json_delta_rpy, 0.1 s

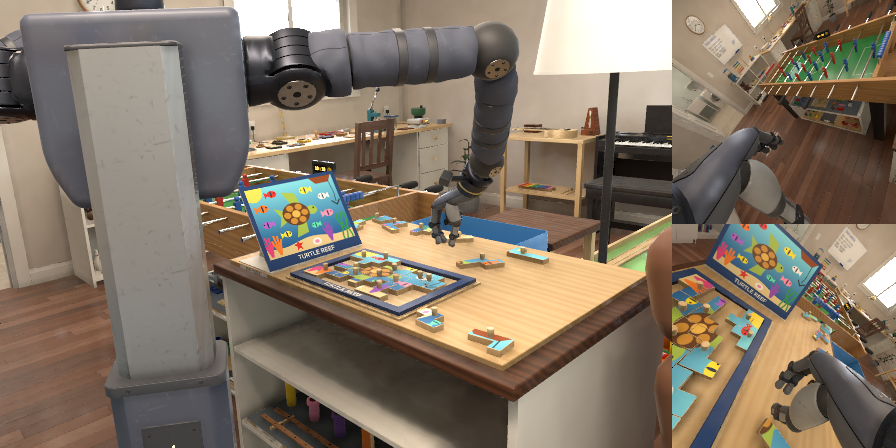R 347 -580 78, 1 1 -100, 91 41 1, 19, tips 15 30 125, 24 64 126, 6 64 126, -10 40 66, -21 39 59. L 540 219 387, 0 0 -100, -100 0 0, 96, tips 15 12 123, 21 -106 124, 4 -106 125, -13 -107 122, -28 -104 102. Base. Camera -908 -139 473, 96 -14 -25, -16 -99 -5

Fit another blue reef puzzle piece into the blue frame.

{"right": {"position": {"x": -0.6, "y": -24.3, "z": 0.3}, "rotation": {"roll": -0.2, "pitch": 0.1, "yaw": -4.2}}}
